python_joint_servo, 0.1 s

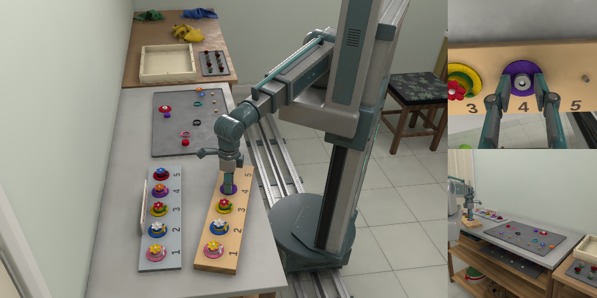R joints -75 81 48 48 0 -80 57, 195 530 48, 0 0 -100, 30 -95 0, 32. Torso joints 656. Base. Camera -261 1426 944, 38 -71 -59, -89 -46 0
arm.servo_j([-1.303, 1.408, 0.048, 0.048, 0.002, -1.404, 0.995])
arm.gripper.move(0.032)
torso.move(0.656)
base.move(0.000, 0.000, 0.000)

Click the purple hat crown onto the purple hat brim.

arm.servo_j([-1.303, 1.427, 0.047, 0.047, 0.002, -1.424, 0.995])
